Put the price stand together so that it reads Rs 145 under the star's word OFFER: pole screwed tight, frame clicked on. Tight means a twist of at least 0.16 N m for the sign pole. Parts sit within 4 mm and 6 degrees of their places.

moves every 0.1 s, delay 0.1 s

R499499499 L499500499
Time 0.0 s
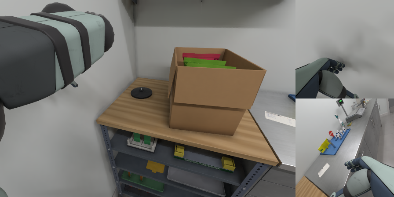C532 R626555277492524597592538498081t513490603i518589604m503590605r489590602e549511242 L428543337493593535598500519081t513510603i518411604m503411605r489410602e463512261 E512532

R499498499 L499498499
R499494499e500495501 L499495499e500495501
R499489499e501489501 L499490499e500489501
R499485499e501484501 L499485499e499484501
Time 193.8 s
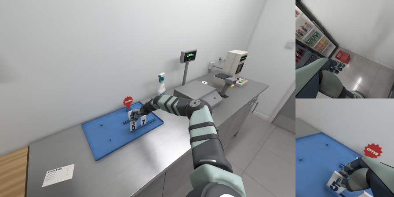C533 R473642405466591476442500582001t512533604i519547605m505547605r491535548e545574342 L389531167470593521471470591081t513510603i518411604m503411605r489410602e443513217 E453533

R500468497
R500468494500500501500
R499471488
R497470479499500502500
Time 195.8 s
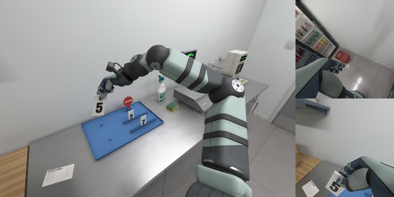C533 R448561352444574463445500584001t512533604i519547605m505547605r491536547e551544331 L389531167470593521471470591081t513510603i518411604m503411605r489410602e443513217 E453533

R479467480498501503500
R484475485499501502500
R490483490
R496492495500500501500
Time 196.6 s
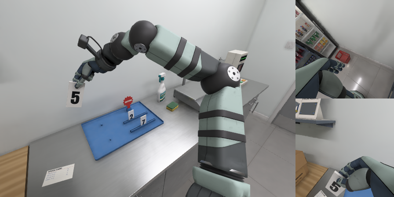C533 R439547344440571462446500584001t512533604i519547605m505547605r491536547e544537328 L389531167470593521471470591081t513510603i518411604m503411605r489410602e443513217 E453533

R501500499
hold
R501500499
Rt500510496
hold
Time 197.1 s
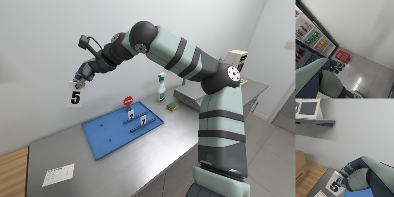C533 R439547345440571462446500584001t512533604i519547605m505547605r491536547e545537328 L389531167470593521471470591081t513510603i518411604m503411605r489410602e443513217 E453533

hold
B501501502
B504505508
B508510518
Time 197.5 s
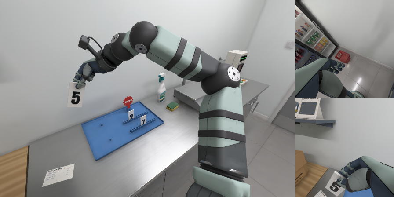C533 R439547345440570462446500584001t512533604i519546605m505547605r491536547e543537328 L389530167470593521471470591081t513510603i518411604m503411605r489410602e442513217 E453533

B513515527
B517520537
B520525545
B523529552
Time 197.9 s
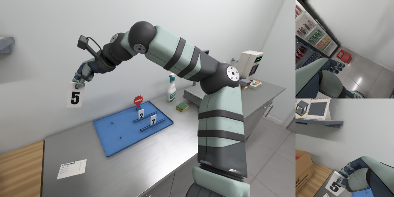C533 R439547344440570462446500584001t512533604i519546605m505547605r491536547e539537328 L388530167470593521471470591081t513510603i518411604m503411605r489410602e440513215 E453533

B526533559
B529536566
B531540571
B532542575
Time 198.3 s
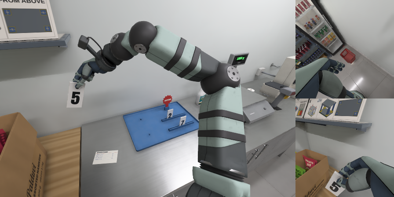C533 R439547344440570462446500584001t512533604i519546605m505547605r491536547e538537328 L389530167470593521471470591081t513510603i518411604m503411605r489410602e440513215 E453533

B534544578
B535546581
B535546581
B534546581
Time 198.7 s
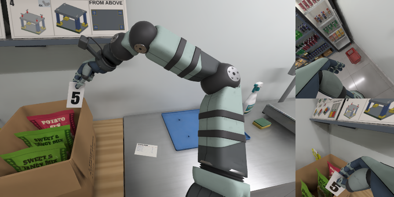C533 R439547344440571462446500584001t512533604i519546605m505547605r491536547e538537328 L389530167470593521471470591081t513510603i518411604m503411605r489410602e440513214 E453533

B534545580
B533544578
B532541574
B530539569
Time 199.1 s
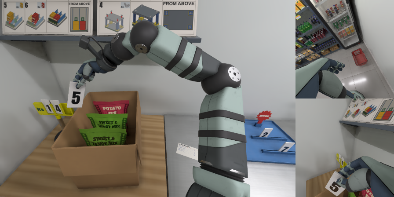C533 R440547344440571462446500584001t512533604i519546605m505547605r491536547e540537328 L389531167470593521471470591081t513510603i518411604m503411605r489410602e441513215 E453533

B528536563
B525532557
B522527550
B518522541
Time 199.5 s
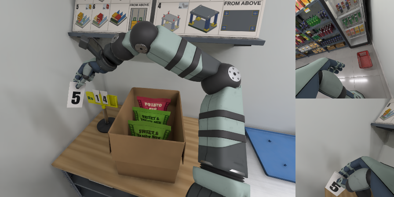C533 R440547344441571462446500584001t512533604i519546605m505547605r491536547e543537328 L389531167471593521471470591081t513510603i518411604m503411605r489410602e443513216 E453533

B515518533
B511513524
B507508515
hold
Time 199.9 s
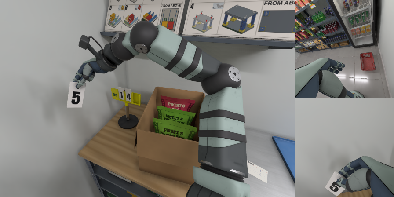C533 R440547344440571462446500584001t512533604i519546605m505547605r491536547e545537328 L389531167471593521471470591081t513510603i518411604m503411605r489410602e444513217 E453533

hold
hold
hold
hold
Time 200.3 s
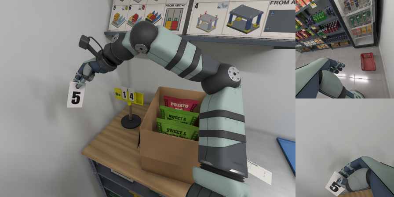C533 R440547344440570462446500584001t512533604i519546605m505547605r491536547e544537328 L389530167470593521471470591081t513510603i518411604m503411605r489410602e443513217 E453533

hold
hold
hold
hold
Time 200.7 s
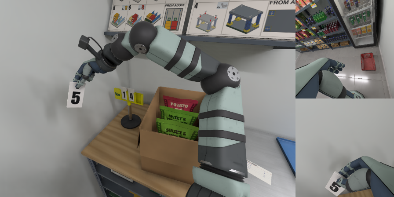C533 R439547345440571462446500584001t512533604i519546605m505547605r491536547e545537328 L389531167471593521471470591081t513510603i518411604m503411605r489410602e444513217 E453533

R503500500
R505502507500502499500 L501500499
R509506515500504498500
R516510526500508497500
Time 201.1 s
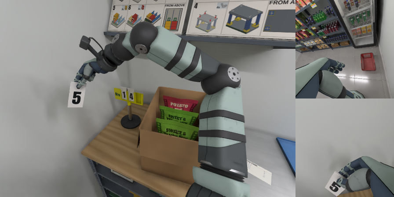C533 R441548347440571463448500585001t512533604i519546605m505547605r491536547e545538328 L389531167470593521471470591081t513510603i518411604m503411605r489410602e443513217 E453533

R521513535501512496500
R525514540501515494500t502510496m500495497
R526514542501516493500
R525513540501517493500
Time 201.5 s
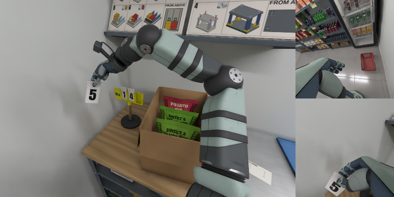C533 R450554363440576475464503593001t512533604i519546605m505546605r491536547e547538328 L389531167470593521471470591081t513510603i518411604m503411605r489410602e443513217 E453533

R523513539501518493500
R522512538501518492500
R522512537501518492500
R522512537501518493500
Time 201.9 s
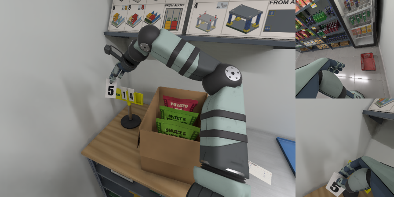C533 R460560382444582490490505599001t512533604i519546605m505546604r491536547e544536327 L389531167470593521471470591081t513510603i518411604m503411605r489410602e443513217 E453533

R523512538501518493500
R524512538501518492500
R524512540501518492500
R525513542501517493500
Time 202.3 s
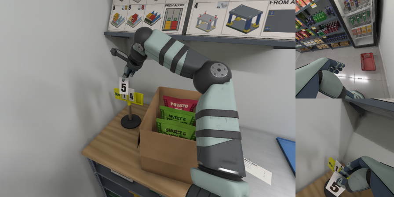C533 R469565397451587503514504599001t512533604i519546605m505546604r491536547e537535328 L389531167470593521471470591081t513510603i518411604m503411605r489410602e443513217 E453533

R525514542501516494500
R523514537501513495500
R519513529501510496500
R511513516501506498500
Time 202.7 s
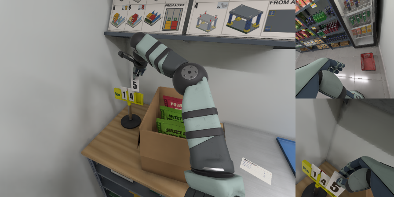C533 R481573417462592515538501592001t512533604i519546605m505546604r491536547e522540331 L389531167470593521471470591081t513510603i518411604m503411605r489410602e444513217 E453533

R505513506501503499500
R502507500
hold
hold
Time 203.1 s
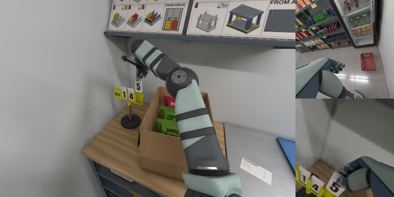C533 R483577421464592517542500591001t512533604i519546605m505546604r491536547e522541332 L389531167470593521471470591081t513510603i518411604m503411605r489410602e443513217 E453533

hold
R500500498
hold
R501500498501499500500
